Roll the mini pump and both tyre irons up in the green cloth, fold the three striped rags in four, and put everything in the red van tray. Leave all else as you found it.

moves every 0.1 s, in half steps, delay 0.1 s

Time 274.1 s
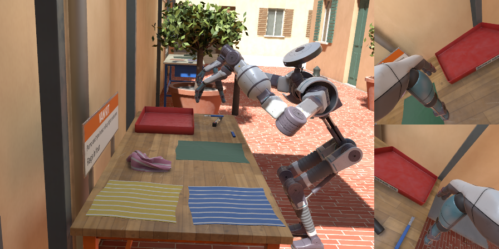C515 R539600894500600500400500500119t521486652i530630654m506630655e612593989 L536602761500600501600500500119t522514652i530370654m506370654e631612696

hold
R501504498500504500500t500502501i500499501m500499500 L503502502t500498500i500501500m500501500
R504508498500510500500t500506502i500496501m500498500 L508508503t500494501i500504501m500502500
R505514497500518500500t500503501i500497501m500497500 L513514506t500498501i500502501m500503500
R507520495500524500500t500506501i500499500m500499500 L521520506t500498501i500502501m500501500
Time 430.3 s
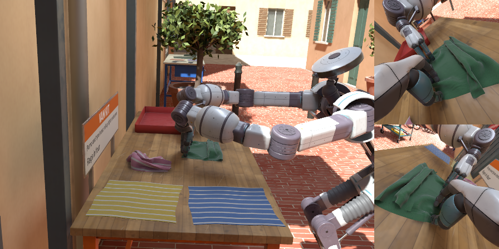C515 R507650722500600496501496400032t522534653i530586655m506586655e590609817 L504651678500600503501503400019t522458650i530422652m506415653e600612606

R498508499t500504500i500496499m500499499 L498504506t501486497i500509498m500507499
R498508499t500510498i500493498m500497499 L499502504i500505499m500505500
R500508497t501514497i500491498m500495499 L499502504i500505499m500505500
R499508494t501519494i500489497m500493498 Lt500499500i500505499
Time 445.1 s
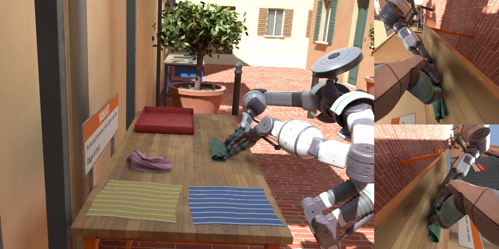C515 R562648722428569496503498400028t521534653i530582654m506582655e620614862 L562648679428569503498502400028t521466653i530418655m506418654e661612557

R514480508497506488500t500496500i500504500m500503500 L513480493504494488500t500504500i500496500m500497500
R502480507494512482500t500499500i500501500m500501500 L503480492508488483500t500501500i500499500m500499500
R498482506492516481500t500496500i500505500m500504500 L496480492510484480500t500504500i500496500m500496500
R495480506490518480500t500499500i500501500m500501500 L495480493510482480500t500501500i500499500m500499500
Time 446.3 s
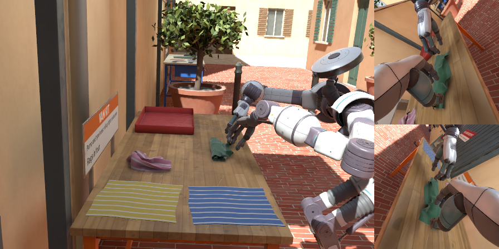C515 R563635727462593499464484408047t521525653i530592655m506592655e619607861 L562635674462593501536516408046t521475653i530408655m506408655e655609559

R482484504492516484500t500496500i500503500m500504500 L484486495508484483500t500504500i500497500m500496500
R488490503493510489500t500495500i500505500m500505500 L488490496506490489500t500505500i500495500m500495500
R493494502497506495500 L494494498t500505500
L498498499501498498500
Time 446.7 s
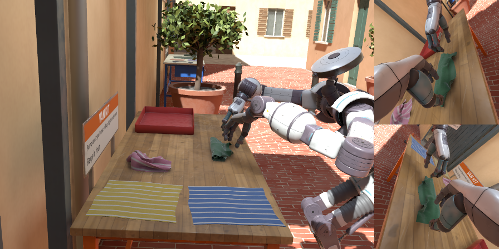C515 R560633728472596497453484413057t521520653i530597655m506597655e618606860 L560633673472596503547516413056t521480653i530403655m506403655e652608560

hold
hold
R499500504 L495500506500494500500t500501500e492492504
R500500510498500499500 L489500514501488496500m500499500
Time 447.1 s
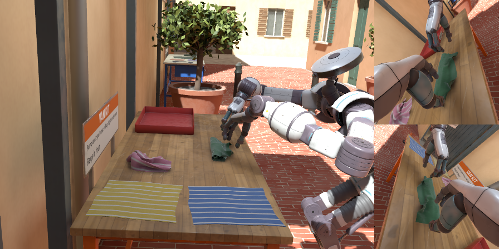C515 R560632728472596497453484413059t521518653i530598655m506598655e618606860 L560633673473596503548516414060t521482653i530402655m506402655e652608561

R502498514498500496500 L484498523502480494500t500502500i500498500m500498500
R501498518498498496500 L481500528502474491500t500501500i500499500m500499500
R502498520498498496500 L478502528503472490500t500503500i500497500m500498500
R502498520498500496500e520494520 L478502528503470490500t500501500i500499500m500499500
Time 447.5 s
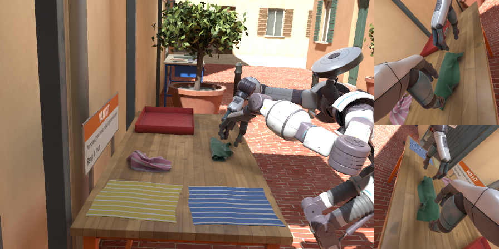C515 R560632732475597496453484413059t521518653i530598655m506598655e621607863 L556633678478598500563514423062t521483653i530401655m506400655e643608565

R502498520497500495500 L481502528502470491500t500503500i500497500m500497500
R501498521 L482502526503472492500t500501500i500499500m500499500
R502500520498500496500 L482504526503472492500t500503500i500497500m500497500
R501498518497500495500 L480506525502470491500t500501500i500499500m500499500
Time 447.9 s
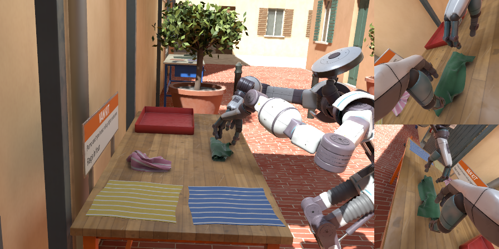C515 R561632736477597494453484413059t521518653i530598655m506598655e625606867 L552633684486599499579511440067t521486653i530398655m506398655e633609571

R500498520497500495500 L480506525502470491500t501503500i499497500m500497500
R501498521498500496500 L483506525503472490500t501502500i499499500m500499500
R502498520498500496500 L483506525503472490500t500504500i500497500m500497500e458496533
R502498520497500495500 L483508522502472491500t500501500i500499500m500499500e460494535
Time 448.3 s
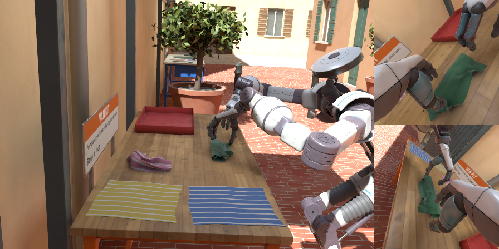C515 R561631740481598492452484414059t521518653i530598655m506598655e628606870 L548635689495600499591505459072t522488653i530396655m506396655e624610579

R501498518 L483508522501472493500t500503500i500497500m500497500e460498537
R502498520498500496500 L483512525502470494500t500502500e462502536
R502498520497500495500 L483518525501470498500
R502498520497498495500 L486524524500470500500
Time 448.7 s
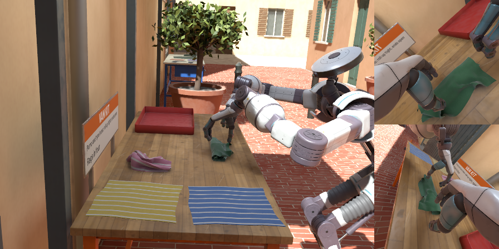C515 R562631744484598490452483414059t521518653i530598655m506598655e632606872 L544637694500600501598500481078t521491653i530393655m505393655e615610587

R501498518498498496500 L490526520499472502500
R501498518498500496500 L493528512499476502500
R502498520498500496500 L495528506500486500500
R502498520498500496500e517494511 L500528503
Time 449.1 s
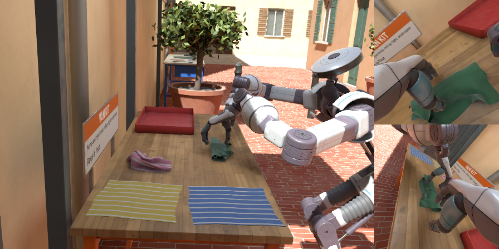C515 R562630748487598488452483414059t521518653i530598655m506598655e635607875 L542643698500600500600500500078t521491653i530393655m505393655e611613592

R501498518497500495500e515494510 L500526500
R501498518 L501526498
R502500517497500498500 L500522500
R503498510 L500514500
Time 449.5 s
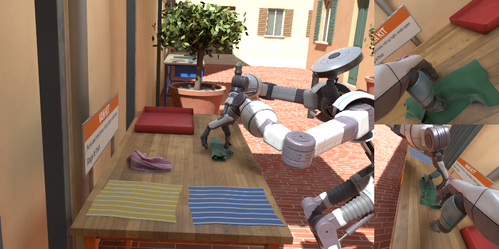C515 R563630753490598486451483414059t521518653i530598655m506598655e639606877 L542649698500600500600500501078t521491653i530393655m505393655e612616592

L500506500
R500500500501500498500
hold
hold
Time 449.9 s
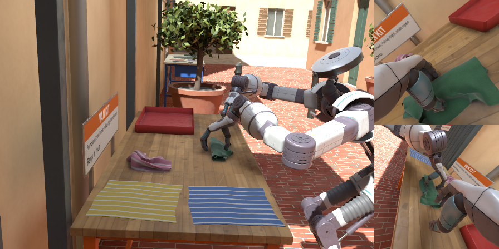C515 R563630753491599485451483414059t521518653i530598655m506598655e639606877 L542650698500600500600500500079t521492653i530393655m505393655e612616592

Lt500497500i500502500m500503500
Lt500496500i500501500m500501500
Lt500490500i500505500m500503500
Lt500498500i500502500m500501500
Lt500499500i500500499
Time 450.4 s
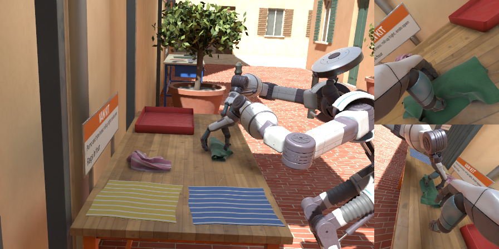C515 R563630753491599485451483414059t521518653i530598655m506598655e639606877 L542650698500600500600500500070t521486653i530396655m506395655e612616592

Lt500495500i500502500m500503500
Lt500499500i500501500m500502500
L497500500t500497500i500504500m500504500
Lt500494500i500505500
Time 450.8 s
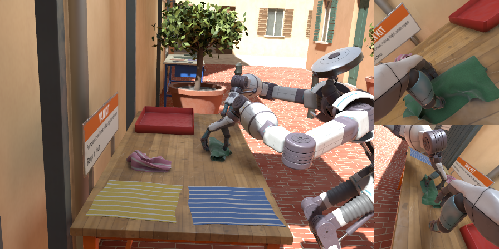C515 R563630753491599485451483414059t521518653i530598655m506598655e639606877 L542650698500600500600500500067t521485653i530397655m506397655e612616592

Lt500499500i500501500m500501500
Li500501500m500501500
Lt500496500i500503500m500503500
Lt501489499i500508499m500505499
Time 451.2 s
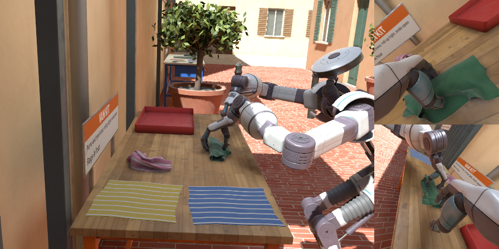C515 R563630753491599485451483414059t521518653i530598655m506598655e639606877 L542650698500600500600500500063t521484653i530400655m506399655e612616592

Lt501480498i500512499m500508499
Lt502477496i500515498m500509498
Lm500508499
Lt502479496i500515498
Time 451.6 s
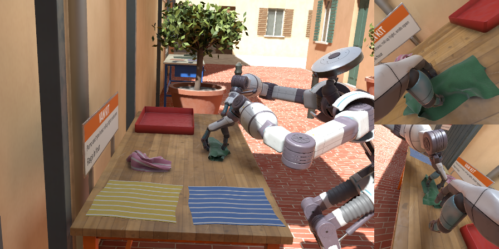C515 R563630753491599485451483414059t521518653i530598655m506598655e639606877 L542650698500600500600500500052t521477653i530405654m506405654e611616592

R499502502 Lt501485497i500511498
Lt501487498i500511498m500505499
Lt501487498i500511498m500506499
L498512499t502485497i500512498
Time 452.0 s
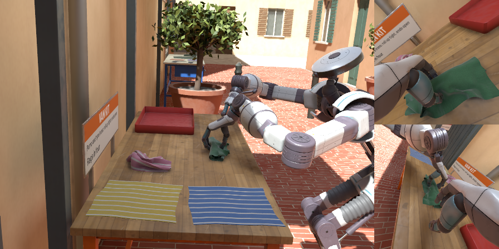C515 R563630754491599485451483414059t521518653i530598655m506598655e639606877 L542649698500600500600500501041t521471652i530410654m506409654e611615592

L498512499t502483497i500512498m500506499
Lt502482496i500513498m500507499
Lt502481496i500514498
Lt502479495i500515497m501508498
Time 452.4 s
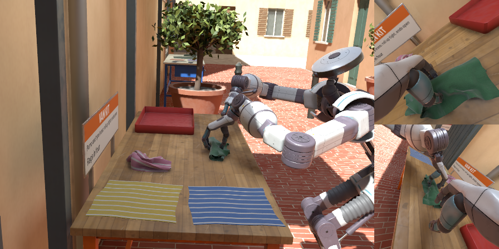C515 R563630754491599485451483414059t521518653i530598655m506598655e639606877 L542649698501600500600499501041t521472653i530411654m505410654e611615592

L498512499t502478495
Li499516497m500508498
Lt502477495
Lm500508498
Lm500508498
Lt503476494m500509498
hold
Li500516496
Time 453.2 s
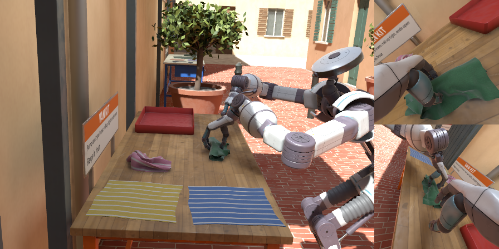C515 R563630754491599485451483414059t521518653i530598655m506598655e639606877 L542649698501600501600499501040t521472653i530412654m505412654e611615592

hold
hold
hold
hold
hold
hold
Lm501508498
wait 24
L500512500
L500510500
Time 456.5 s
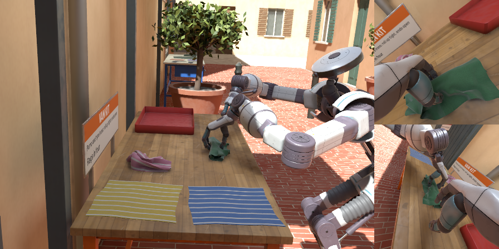C515 R563630754491599485451483414059t521518653i530598655m506598655e639606877 L541649698501600501600499501040t521472653i530413654m506412654e611615592

L500506500
L500502500
L501500498
L501500498
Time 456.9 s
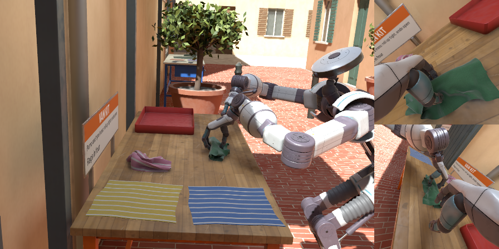C515 R563630754491599485451483414059t521518653i530598655m506598655e639606877 L541647698500600501600500501037t521471653i530414654m506413654e611615592

L500502500t502481495i500511498m500506499
L497492500t501490498i500507499m500504500
L500488500i500508499m500504500e498486499
L500490500t501489497i499509498m500505499
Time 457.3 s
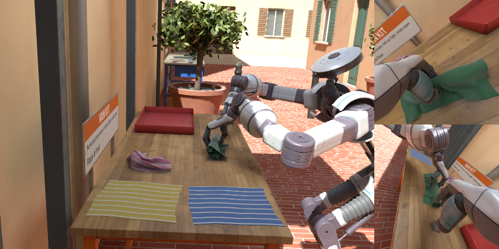C515 R563630753491599485451483414059t521518653i530598655m506598655e639606877 L541647698500600500600500500012t522454650i530423653m506421653e611614592

L500492500t501488497i499511498m500506499
L500494500i500511497
Lt502488496i500511497m500505499
Lt502487496i500512497m500505499
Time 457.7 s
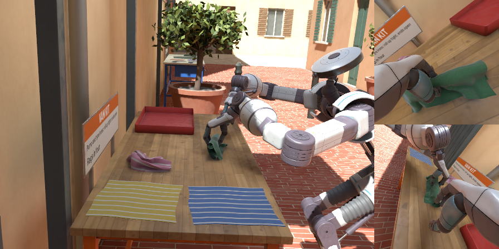C515 R563630753491599485451483414059t521518653i530598655m506598655e639606877 L541646698500600500600500500008t522453650i530425653m506424653e611613592

L500498500
Lt502486496
Lt502485495i500513496m500505498
hold
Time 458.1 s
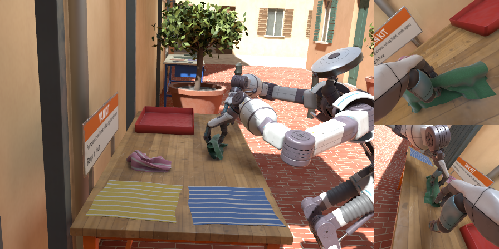C515 R563630753491599485451483414059t521518653i530598655m506598655e639606877 L541646698500600500600500500008t521454651i530425654m506426653e611613592

Lt502484495
L500494500
L500490500m500505499
L500484500
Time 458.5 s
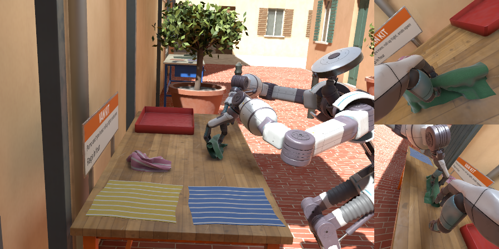C515 R563630753491599485451483414059t521518653i530598655m506598655e639606877 L541645698500600500600500500007t521454651i531426654m506426653e611613592

L500480500
L500476500t503483494i499513495m500505498
L502476501
L502478501
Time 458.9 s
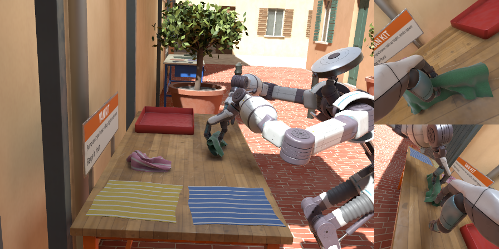C515 R563630753491599485451483414059t521518653i530598655m506598655e639606877 L541640698500600500600500500007t521454651i531426653m506427653e610611593

L500478500i499513496
L500478500
L500478500
L500482500
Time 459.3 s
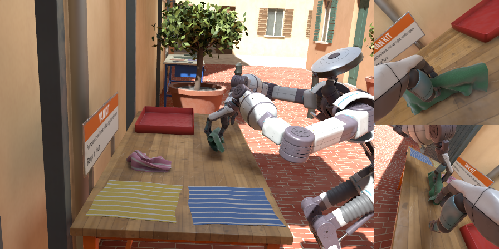C515 R563630753491599485451483414059t521518653i530598655m506598655e639606877 L541636698500600500600500500007t521454651i530426654m506427653e609609593

L500486500
hold
hold
hold
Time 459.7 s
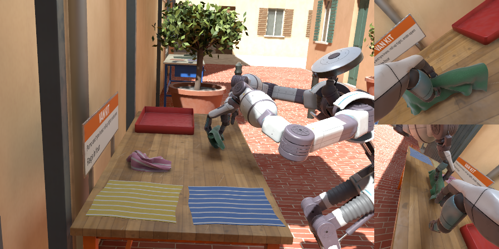C515 R563630754491599485451483414059t521518653i530598655m506598655e639606877 L541634698500600500600500500007t521454651i530426654m506427653e609608593

hold
hold
hold
R501500508 L497496510
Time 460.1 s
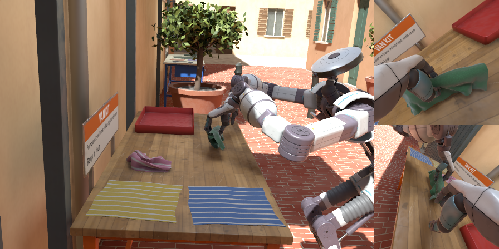C515 R563630753491599485451483414059t521518653i530598655m506598655e639606877 L541634698500600500600500500007t521454651i530426654m506427653e609608593

R501498518 L493494522e484490520
R499498530500502500500 L489492537e476488530
R499498540 L487490546
R499500543500502500500 L486490550
